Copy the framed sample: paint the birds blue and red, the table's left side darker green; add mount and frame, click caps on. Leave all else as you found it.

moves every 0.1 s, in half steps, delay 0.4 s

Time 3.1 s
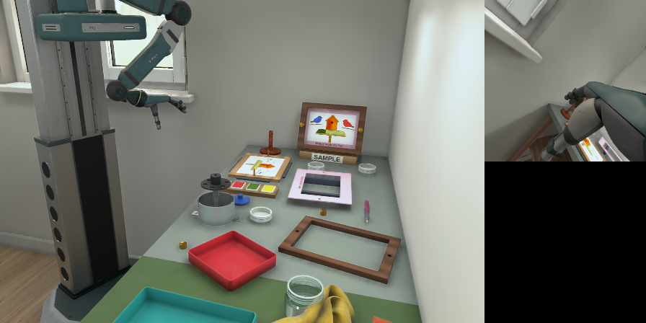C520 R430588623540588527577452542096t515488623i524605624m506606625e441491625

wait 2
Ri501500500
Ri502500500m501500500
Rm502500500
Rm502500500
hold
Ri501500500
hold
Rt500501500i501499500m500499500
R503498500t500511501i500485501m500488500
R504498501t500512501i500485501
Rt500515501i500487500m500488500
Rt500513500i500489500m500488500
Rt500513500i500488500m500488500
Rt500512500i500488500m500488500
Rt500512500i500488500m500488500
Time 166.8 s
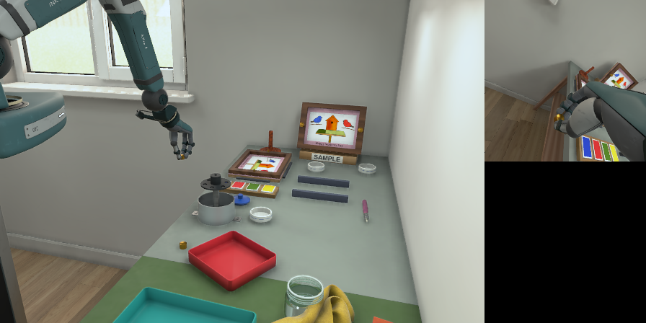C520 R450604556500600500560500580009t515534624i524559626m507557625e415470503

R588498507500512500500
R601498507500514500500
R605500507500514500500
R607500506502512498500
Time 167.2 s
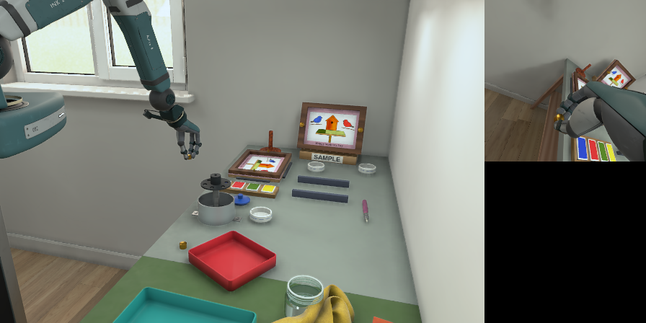C520 R457604557500600500563500578009t515534624i524559626m507557625e417471502

R607500506502512498500
R607500506500512500500
R605498507500510500500
R600500505500510498500
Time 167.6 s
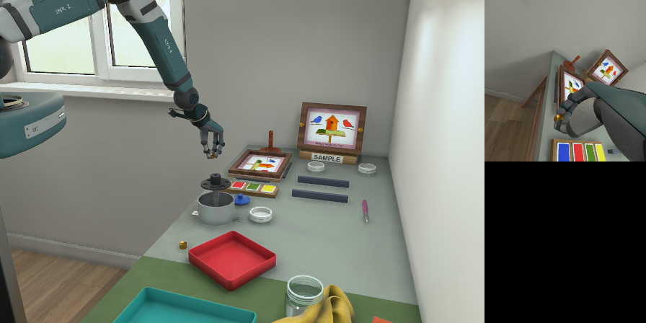C520 R477604559499600499570501572009t515534624i524559626m507557625e424477500

R586508506502508498500
R565516503502506498500
R539522502
R514522500
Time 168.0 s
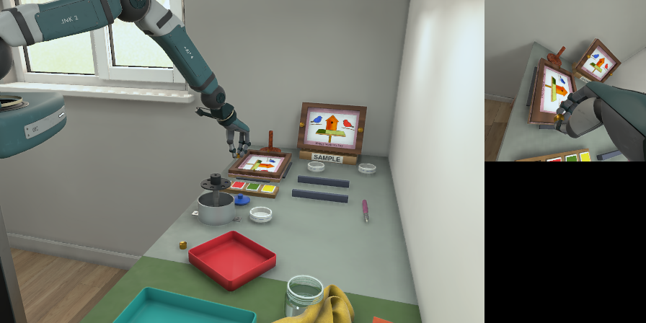C520 R499604561499600499575501566009t515534624i524559626m507557625e432487498

R502516500
hold
hold
hold
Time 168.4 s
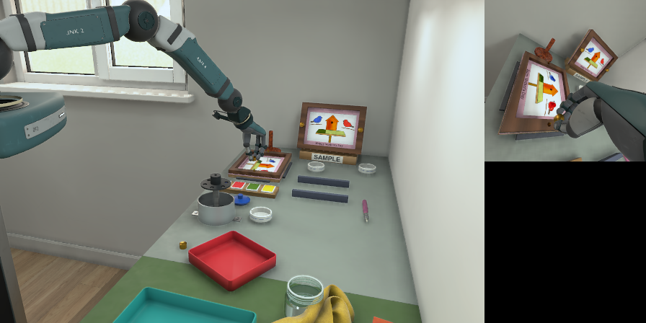C520 R510607562500600500578500563009t515534624i524559626m507557625e437499497

hold
R500514500
R500526500
R500530498500502502500
R500522500
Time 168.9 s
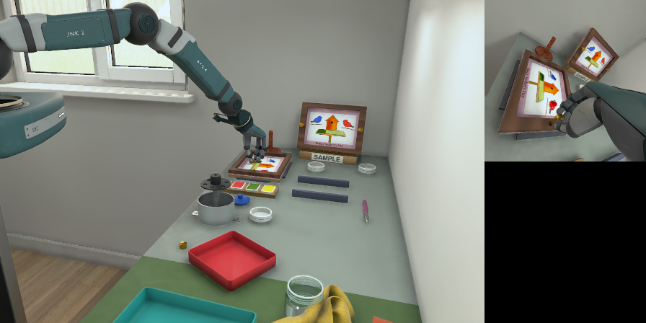C520 R510609562500600500578500563009t515534624i524559626m507557625e437501497

R500518498500500500500
R500514500
R500510500
hold
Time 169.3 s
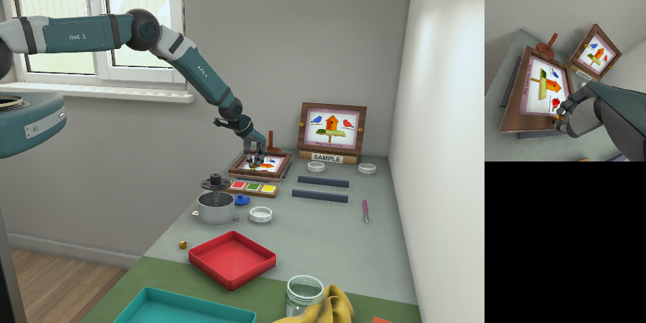C520 R510613561499600500578500562009t515534624i524559626m507557625e437504498

hold
hold
Rt502509497i499494498m499497498
R496500499t501503499i500498499m500499499
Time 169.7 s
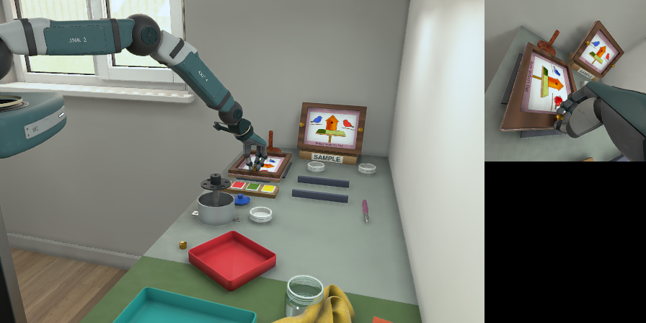C520 R511616562500600500578500563009t515534624i524559626m507557625e438507498

Rt500499500i500501500m500501500
R498498500t500497500i500503500m501503500
R500494500t500495500i500505500m500505500
R500490500t500498500i499502500m500503500
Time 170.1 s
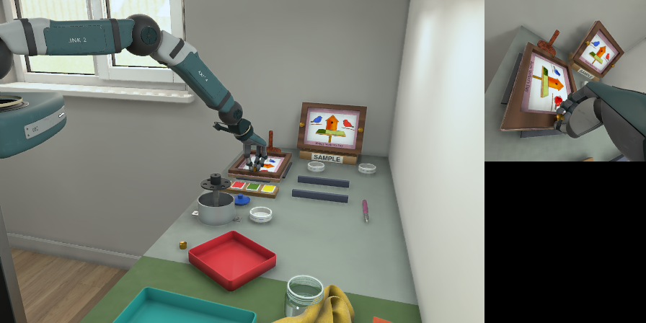C520 R510616562500600500578500563009t515534624i525559626m506557625e438507498

R500484500t500498500i499503500m500504500
R500482498t500506500i499494500m500495500
R500484500
R500488500i500493500
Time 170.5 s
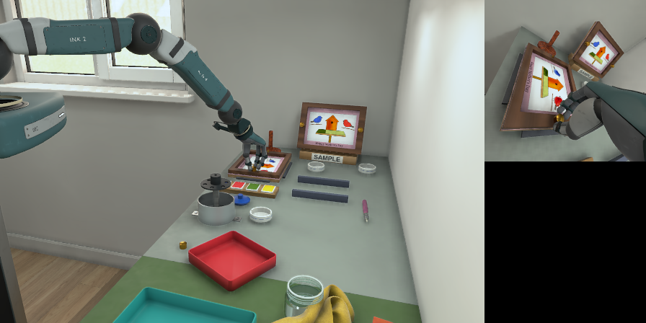C520 R510615562500600500578500563017t515530624i525563626m507561625e437506498

Rt500505500i500493500m500494500
Rt500505500i500493500m500495500
Ri500494499m500494500
Rt500505500
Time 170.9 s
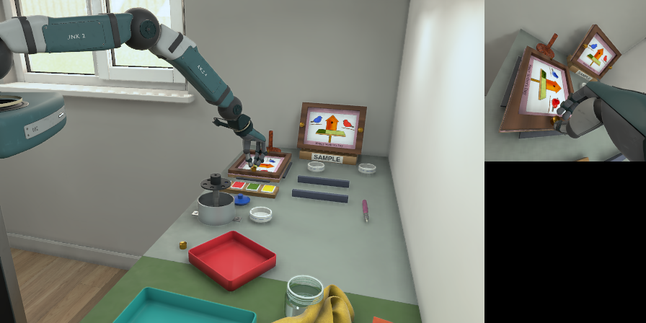C520 R510612562500600500578500563009t515534624i524559626m507558625e437504498

R500502500t500502500i500498499m500499500
R500504500t500505498i499497499m499497498
R500508500t501512496i498494498m499494497
R500512500t502518493i497491497m499491496
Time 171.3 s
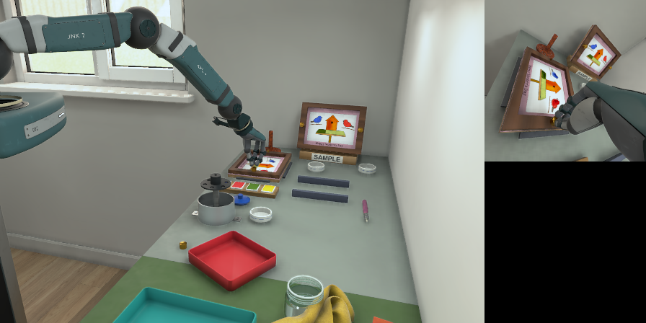C520 R510612562500600500578500563000t515539625i524551626m507552626e437503498

R500512500t501510496i499495498m500495498
R500512498t501507498i499496499m500497499
R498516498t501513495i498493497m499495497
R498520498t502516494i497491497m499494497
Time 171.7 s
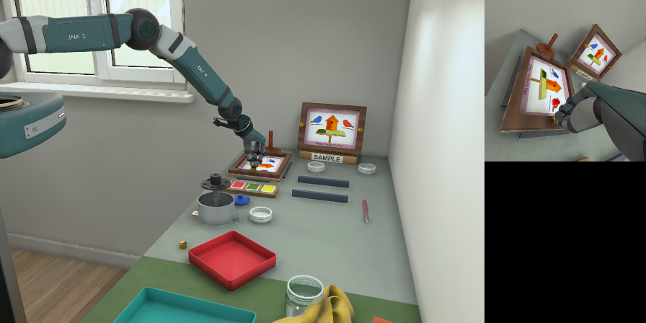C520 R510613562500600500578500563000t515542624i523550625m506550625e437504498

R498524498t501511496i498493497m499496498
R498528498t501505498i499495498m500499499
R498530498m500499500
R498532498i499496499
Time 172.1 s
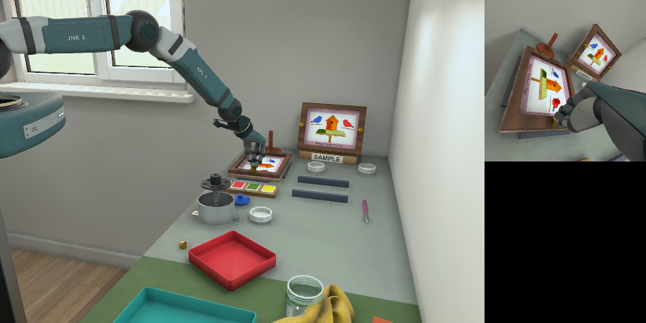C520 R510613562500600500578499563000t515542624i524549625m506548624e437505498

R497532496
R497532496
hold
hold
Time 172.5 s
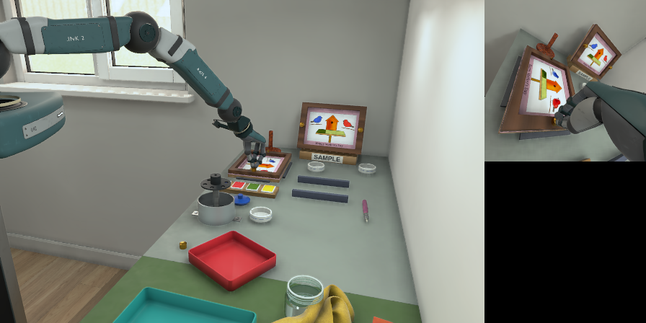C520 R510614562501600501578499563000t515541624i524548625m506548624e437506498

R497534496
R497536496
R497538496
hold
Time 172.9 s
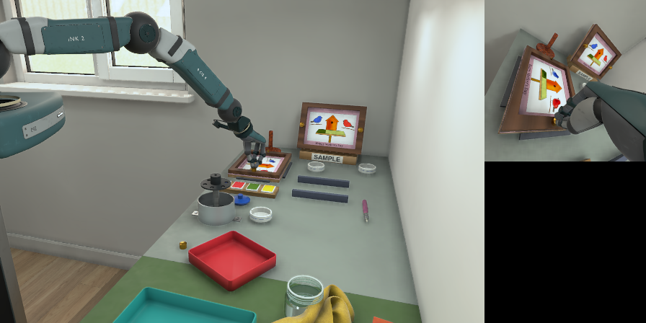C520 R510614562501600501578499563000t515541624i524548625m506547624e437506498

hold
R497540496
R497542494
hold
R497544496
hold
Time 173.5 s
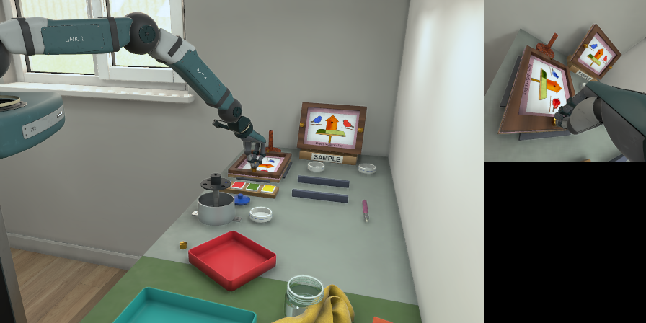C520 R511614562501600501578499563000t515541624i524548625m506547624e437506498

hold
R495528497
R497508496
R497482496
R496454490t500505499
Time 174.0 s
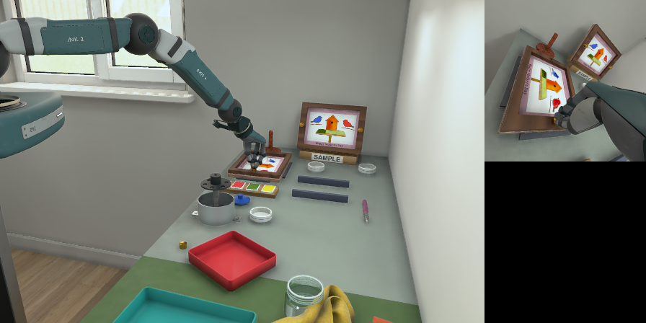C520 R511614562501600501578499563000t515541624i524548625m506547624e437507498

R493432473500502500500t500499499i500503500m500505500
R487428447500506500500t500488501i501513502m501516502
R483436424500508500500t500481501i501520501m501520501
R481442410500510500500t500482501i500518501m500518500
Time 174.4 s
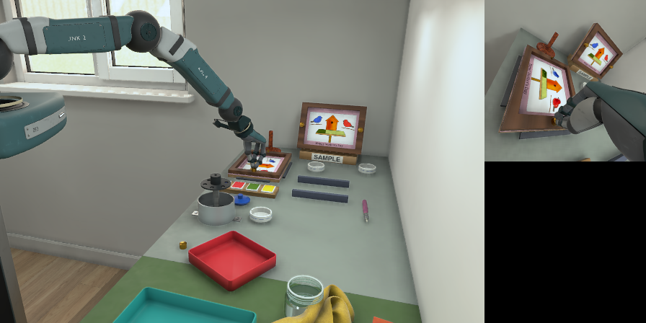C520 R510613562499600500578501563000t515541624i524549625m506549625e437504498

R475448403500510502500i499514499m499511499
R473454399498512502500i499507499
R470464396498512502500m500502500
R468472394498512500500
